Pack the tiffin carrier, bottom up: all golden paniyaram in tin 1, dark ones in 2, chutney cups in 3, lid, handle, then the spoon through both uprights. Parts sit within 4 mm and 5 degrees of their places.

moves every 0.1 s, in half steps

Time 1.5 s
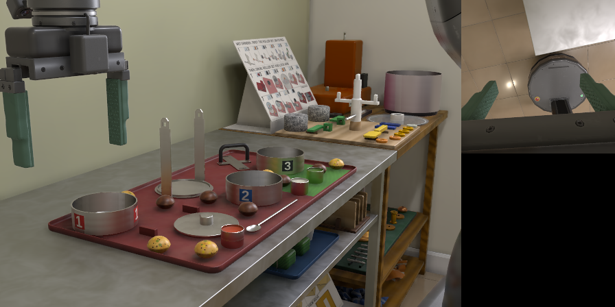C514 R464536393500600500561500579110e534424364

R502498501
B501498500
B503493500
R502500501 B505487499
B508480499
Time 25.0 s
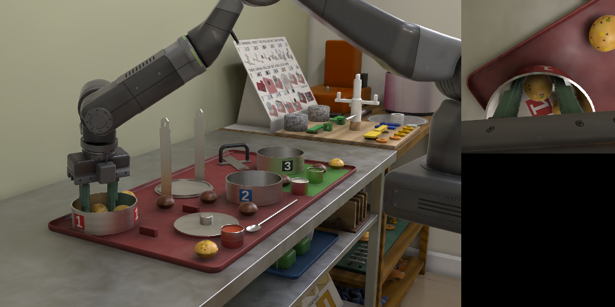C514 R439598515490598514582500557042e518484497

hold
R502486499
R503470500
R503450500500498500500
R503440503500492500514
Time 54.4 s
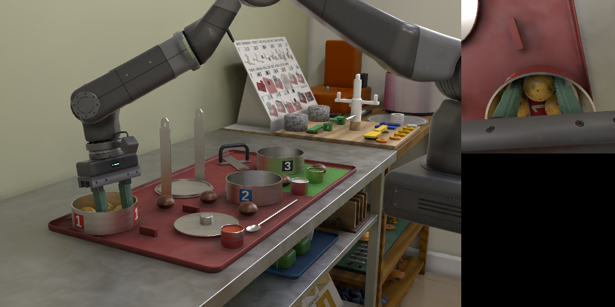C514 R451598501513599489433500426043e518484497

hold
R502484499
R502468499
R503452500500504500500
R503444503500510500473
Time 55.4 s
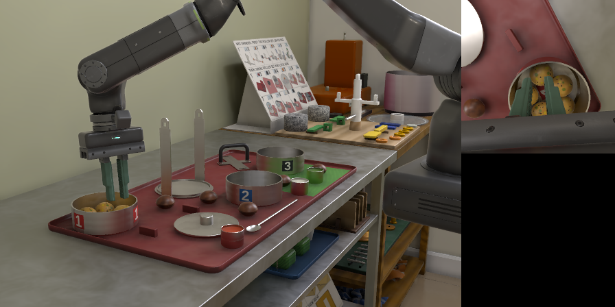C514 R452585501506599490414500449016e524472498

R515488508505538503500
R516490510507538502500
R518490508507538502500
R518490508507538502500
R519492510507536502500
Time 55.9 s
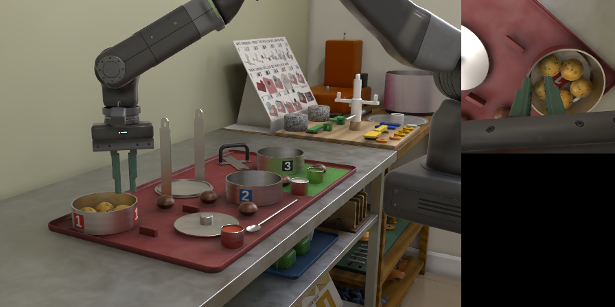C514 R456582504501600495402500482016e528466497

R519492510507534502500
R518492508508532501500
R512494505506524500500
R508496503503514500500
hold
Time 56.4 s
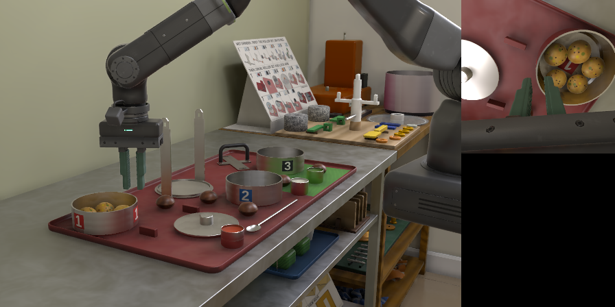C514 R459581506500600500400500507016e530463497

hold
hold
R503510500
R501524502
R501540502
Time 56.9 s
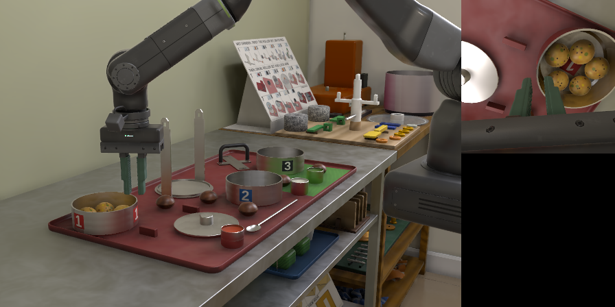C514 R459585506500600500400500508016e529464497

R500548500
R503544500
R503530500
R503514500
hold
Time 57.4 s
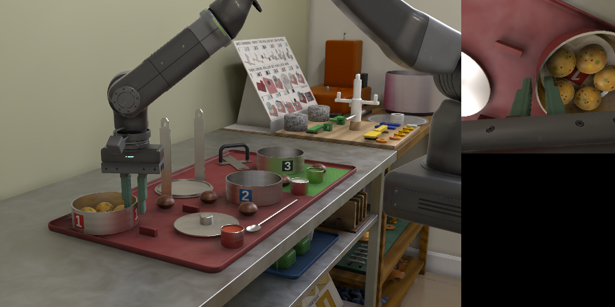C514 R459594506500600500400500508016e525470496

hold
R503496500500500500484
hold
hold
hold
hold
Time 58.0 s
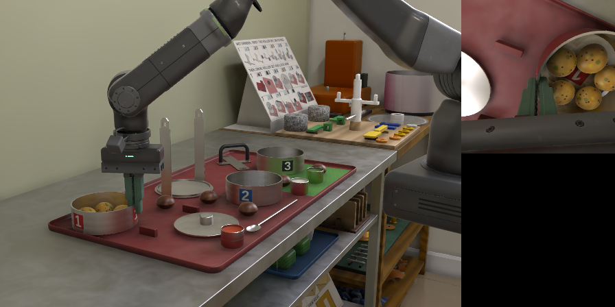C514 R459593506500600500400500508002e525470496

hold
hold
hold
R503488500
R506474500500502500500
R514456504500508500500
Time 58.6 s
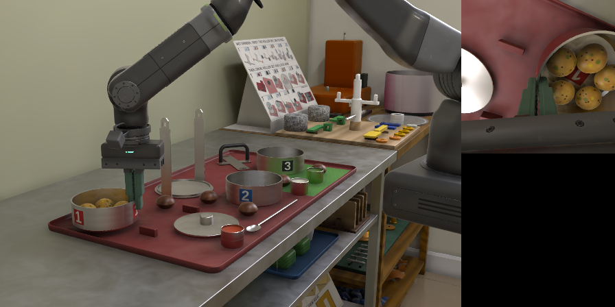C514 R460590506500600500400500509002e526469496

R530442511500512500500
R552438518498516501500
R573440524500518503500
R585448532501520502500
R591456538500520500500
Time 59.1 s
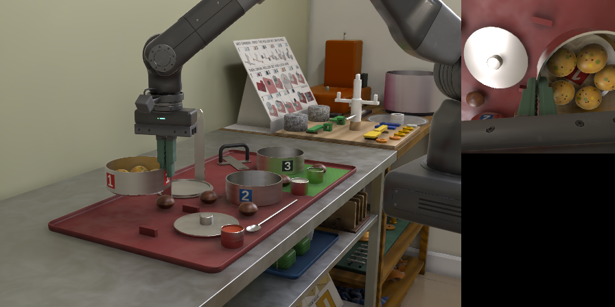C514 R477576512499600500403499525002e539452500

R590466544499520498500
R590472547500520500500
R591478551502520499500
R591482551502518499500
R587488555500520500500
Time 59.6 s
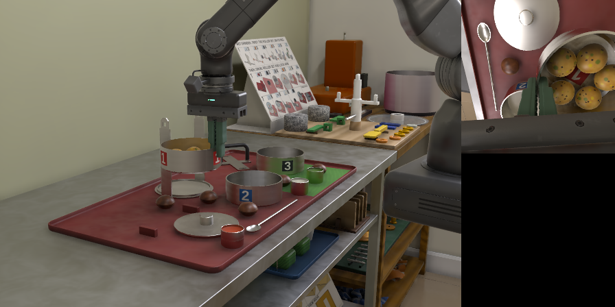C514 R501570526500600500410500543002e553439507

R576492558500520500500
R555498555500520500500
R530504551501518502500
R504512544503516500500
R483520541502514499500
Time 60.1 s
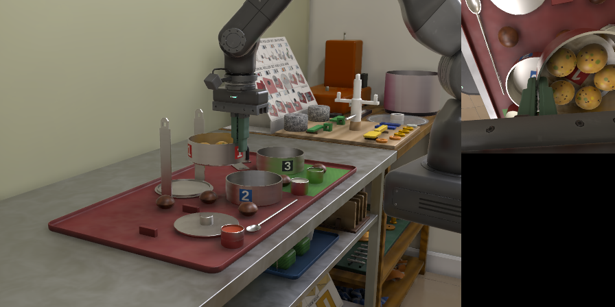C514 R510571539500600500418500558002e558436515

R464526538500512500500
R456528538501512502500
R464522528501510502500
R476514518501506502500
R489504509
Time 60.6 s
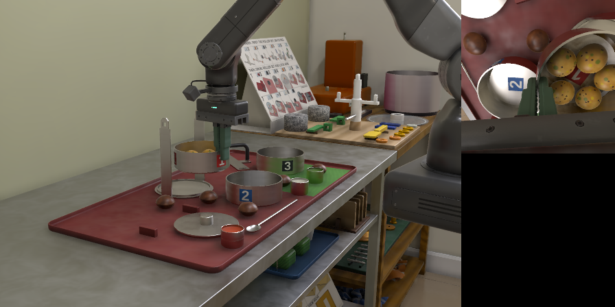C514 R500578547501600500424500564002e548444520

hold
hold
hold
R492502507
R479510513
R464520523
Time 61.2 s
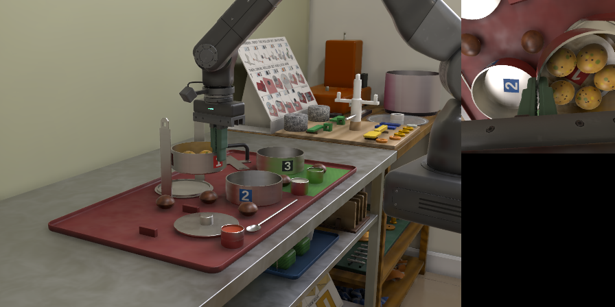C514 R498579549501600500424500564002e546446521

R455528528500502503500
R463536524
R478536514501500502500
R491532505
R498530501
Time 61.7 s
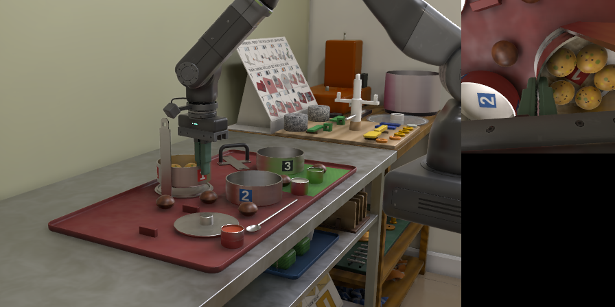C514 R490588553500600500424500565002e538455525

R501522502
R503514500
R503506500
R503500500
hold
